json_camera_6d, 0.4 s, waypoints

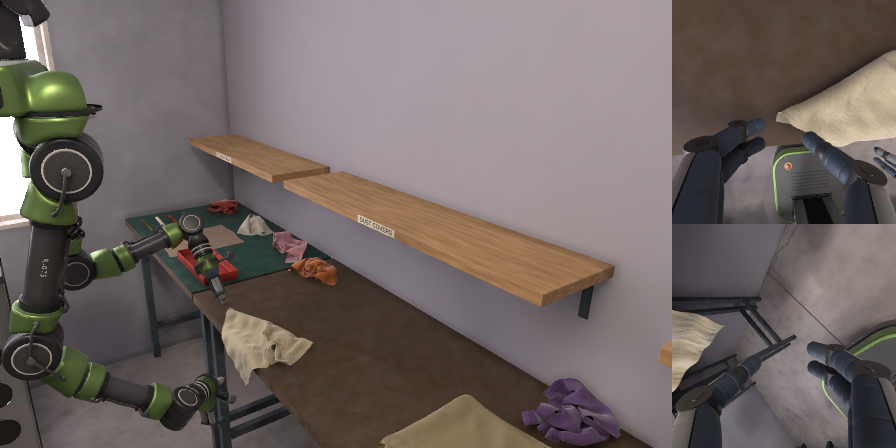R -313 496 1433, 16 57 80, -18 82 -55, 50, tips 0 -34 146, 12 33 146, -12 33 147. L -358 225 1643, 25 87 43, 40 31 -86, 40, tips 0 29 145, 12 -28 146, -12 -28 147. Base. Camera 1607, 0 -94 -33
{"right": {"position": [-0.313, 0.496, 1.433], "rotation": [0.970, 0.055, -0.236, -0.179, 0.818, -0.546], "gripper": 0.050, "thumb": [0.000, -0.034, 0.146], "index": [0.012, 0.033, 0.146], "middle": [-0.012, 0.033, 0.147]}, "left": {"position": [-0.358, 0.225, 1.643], "rotation": [0.882, -0.389, 0.266, 0.397, 0.310, -0.864], "gripper": 0.040, "thumb": [0.000, 0.029, 0.145], "index": [0.012, -0.028, 0.146], "middle": [-0.012, -0.028, 0.147]}, "base": [0.000, 0.000, 0.000]}

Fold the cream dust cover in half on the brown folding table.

{"right": {"position": [-0.315, 0.499, 1.437], "rotation": [0.817, 0.522, -0.245, -0.575, 0.699, -0.425], "gripper": 0.050, "thumb": [0.000, -0.034, 0.145], "index": [0.012, 0.034, 0.146], "middle": [-0.012, 0.033, 0.146]}, "left": {"position": [-0.352, 0.230, 1.647], "rotation": [0.916, -0.347, 0.199, 0.316, 0.322, -0.892], "gripper": 0.039, "thumb": [0.000, 0.029, 0.145], "index": [0.012, -0.028, 0.147], "middle": [-0.012, -0.028, 0.146]}, "base": [0.000, 0.000, 0.000]}
